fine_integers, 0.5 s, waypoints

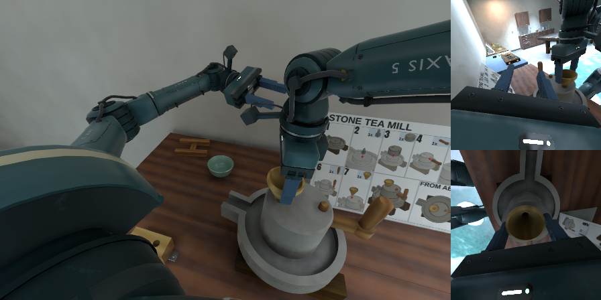R 367 146 253, 3 0 -100, 86 52 2, 70. L 502 269 357, 1 -100 0, -92 -1 -40, 48. Base. Head 42 38. Camera 93 58 540, 58 53 -62, 68 -74 0
36747,14624,25252,15333,27185,264,7044,50175,26863,35653,9912,-15018,15115,4802,0,0,0,7414,6656

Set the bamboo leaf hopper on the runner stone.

36760,14637,24008,15328,27191,256,6200,50198,26865,35673,9911,-15019,15116,4802,-3,-5,0,7405,6655
